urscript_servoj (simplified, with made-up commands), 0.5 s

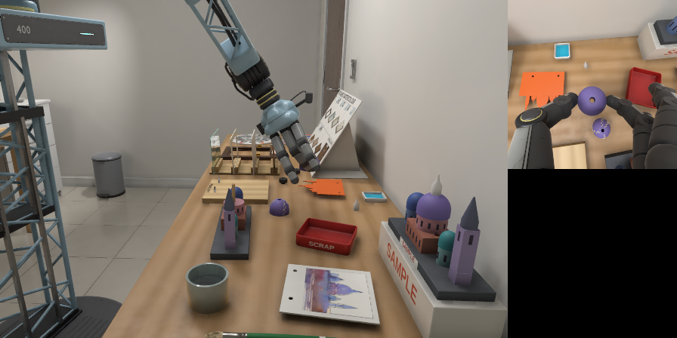R joints 25 82 53 107 43 -53 14, 786 184 141, 56 4 -83, 6 -100 0, 47, tips 0 -37 175, 30 103 172, 0 34 178, -30 103 173. Torso joints 771. Base. Camera 912 -757 410, -27 92 -30, 96 28 -1
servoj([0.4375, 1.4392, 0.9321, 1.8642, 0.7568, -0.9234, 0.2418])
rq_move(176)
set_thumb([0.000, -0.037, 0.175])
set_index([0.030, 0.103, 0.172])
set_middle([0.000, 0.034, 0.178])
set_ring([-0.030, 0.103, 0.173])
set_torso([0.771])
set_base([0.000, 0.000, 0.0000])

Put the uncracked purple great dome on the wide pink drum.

servoj([0.5463, 1.3699, 0.9543, 2.1136, 0.7596, -1.1220, 0.4564])
rq_move(201)
set_thumb([0.000, -0.031, 0.174])
set_index([0.030, 0.094, 0.177])
set_middle([0.000, 0.026, 0.176])
set_ring([-0.030, 0.095, 0.176])
set_torso([0.772])
